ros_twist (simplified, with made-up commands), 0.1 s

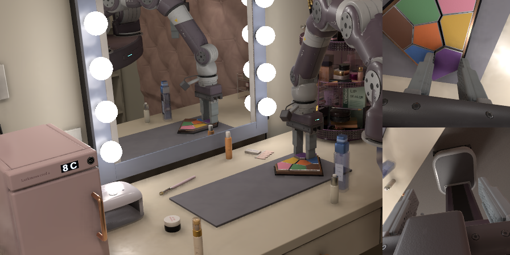R 349 37 285, 0 0 -100, 0 -100 0, 94. L 516 339 35, 0 0 -100, 75 67 0, 38. Base. Camera -1017 428 640, 94 14 -32, 13 -99 -7

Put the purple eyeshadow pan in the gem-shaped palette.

right_twist: {linear: {x: 0.000, y: 0.000, z: 0.000}, angular: {x: 0.00, y: 0.00, z: 0.00}}
right_gripper: {position: 0.094}
left_twist: {linear: {x: 0.004, y: -0.001, z: -0.004}, angular: {x: 0.00, y: 0.00, z: 0.00}}
left_gripper: {position: 0.048}
cmd_vel: {linear: {x: 0.000, y: 0.000}, angular: {z: 0.00}}
